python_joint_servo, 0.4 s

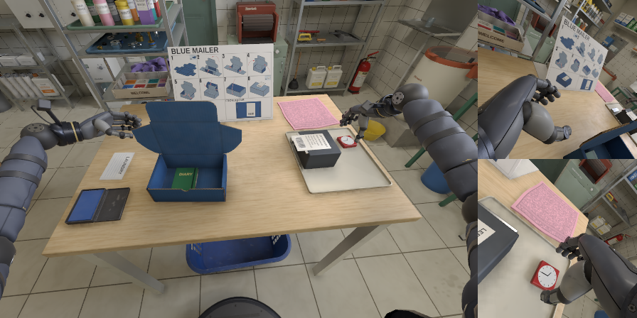R joints 54 53 -37 67 65 -64 -5, 656 -464 68, 0 0 -100, 99 11 0, 77, tips 15 1 124, 21 93 125, 4 94 125, -12 94 122, -28 93 108. L joints 45 43 -23 59 116 -66 3, 653 295 135, -8 -94 -34, -100 9 0, 56, tips 15 -11 124, 21 -82 126, 4 -82 125, -13 -82 122, -27 -85 109. Torso joints 674. Base. Camera 129 -6 534, 67 -5 -74, -8 -100 0
right.servo_j([0.935, 0.926, -0.649, 1.178, 1.126, -1.118, -0.084])
right.gripper.move(0.077)
right.move_thumb(0.015, 0.001, 0.124)
right.move_index(0.021, 0.093, 0.125)
right.move_middle(0.004, 0.094, 0.125)
right.move_ring(-0.012, 0.094, 0.122)
right.move_little(-0.028, 0.093, 0.108)
left.servo_j([0.790, 0.748, -0.409, 1.021, 2.020, -1.148, 0.051])
left.gripper.move(0.056)
left.move_thumb(0.015, -0.011, 0.124)
left.move_index(0.021, -0.082, 0.126)
left.move_middle(0.004, -0.082, 0.125)
left.move_ring(-0.013, -0.082, 0.122)
left.move_little(-0.027, -0.085, 0.109)
torso.move(0.674)
base.move(0.000, 0.000, 0.000)

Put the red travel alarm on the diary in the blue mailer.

right.servo_j([0.876, 0.906, -0.650, 1.145, 1.112, -1.044, -0.090])
right.gripper.move(0.074)
right.move_thumb(0.015, 0.003, 0.124)
right.move_index(0.021, 0.091, 0.125)
right.move_middle(0.004, 0.092, 0.125)
right.move_ring(-0.012, 0.092, 0.122)
left.move_index(0.021, -0.083, 0.126)
left.move_ring(-0.013, -0.083, 0.122)
